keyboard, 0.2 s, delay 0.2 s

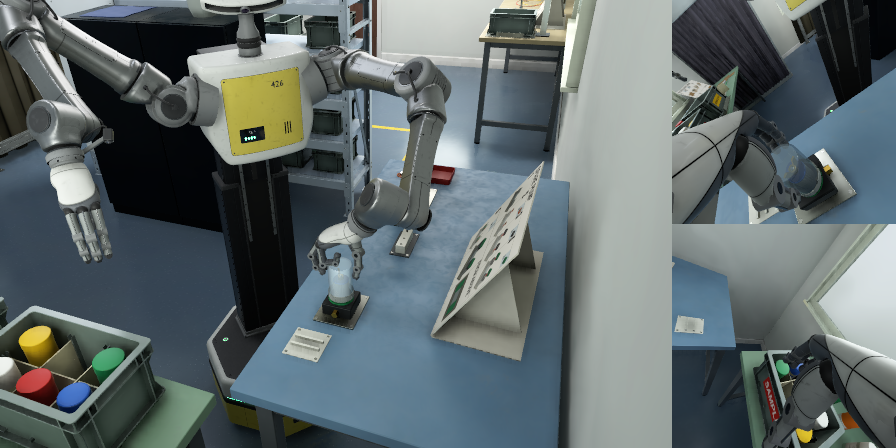R -483 553 866, 0 100 0, 44 0 -90, 104, tips 9 -10 133, 25 112 135, 7 113 135, -11 113 131. L -18 723 965, 2 100 1, 93 -2 -36, 61, tips 12 -12 134, 25 -89 135, 6 -90 135, -11 -43 69. Base. Camera 841, -2 53 85, 100 4 0

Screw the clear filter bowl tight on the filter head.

L> a1 q26 x1
